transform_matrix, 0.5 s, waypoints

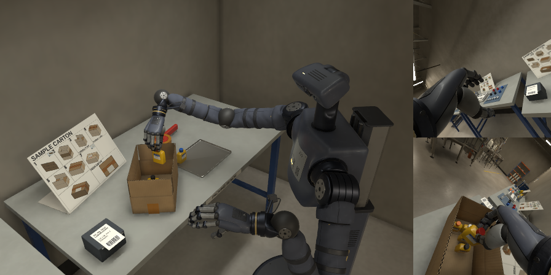R 651 -267 242, 4 14 -99, 28 95 14, 14, tips 15 32 124, 21 60 125, 4 63 125, -13 55 122, -28 58 109. L 469 311 362, 73 -16 -67, -65 14 -75, 72, tips 15 -3 125, 21 -90 126, 4 -90 126, -12 -91 122, -27 -91 108. Base. Camera 474 991 1088, -2 -84 -54, -100 4 -2
right matrix: -0.959 0.281 0.040 0.651 0.283 0.949 0.136 -0.267 0.000 0.141 -0.990 0.242; gripper: 0.014; thumb: 0.015 0.032 0.124; index: 0.021 0.060 0.125; middle: 0.004 0.063 0.125; ring: -0.013 0.055 0.122; little: -0.028 0.058 0.109
left matrix: -0.209 -0.652 0.729 0.469 -0.978 0.136 -0.159 0.311 0.005 -0.746 -0.666 0.362; gripper: 0.072; thumb: 0.015 -0.003 0.125; index: 0.021 -0.090 0.126; middle: 0.004 -0.090 0.126; ring: -0.012 -0.091 0.122; little: -0.027 -0.091 0.108
base: 0.000 0.000 0.000

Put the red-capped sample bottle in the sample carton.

right matrix: -1.000 0.013 0.010 0.632 0.014 0.990 0.140 -0.223 -0.008 0.140 -0.990 0.176; gripper: 0.001; thumb: 0.016 0.045 0.120; index: 0.020 0.052 0.123; middle: 0.004 0.058 0.123
left matrix: -0.210 -0.651 0.729 0.468 -0.978 0.136 -0.160 0.311 0.005 -0.746 -0.665 0.362; thumb: 0.015 -0.002 0.125; little: -0.028 -0.092 0.108
